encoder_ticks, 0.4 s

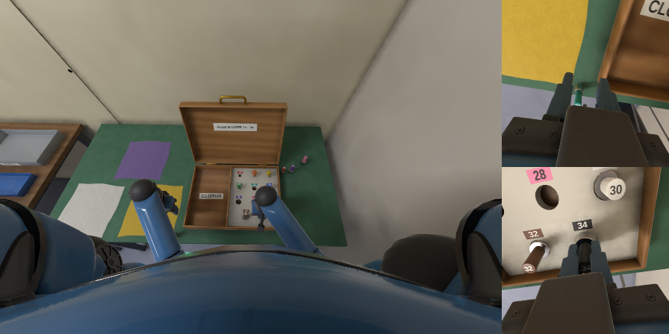R joints -35 -11 112 0 -101 35, 314 -52 67, 0 0 -100, 0 -100 0, 18. L joints 27 -13 123 0 -110 -28, 315 336 118, 0 0 -100, -1 -100 0, 35. Torso joints 815. Base. Head 0 60. Camera 97 0 874, 50 0 -87, 0 -100 0
1648,1923,3321,2046,898,2449,18,2360,1897,3449,2051,796,1734,35,815,0,0,2048,2048,2734

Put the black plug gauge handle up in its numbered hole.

1647,1921,3304,2046,918,2450,0,2360,1897,3449,2051,796,1734,35,815,0,0,2048,2048,2733
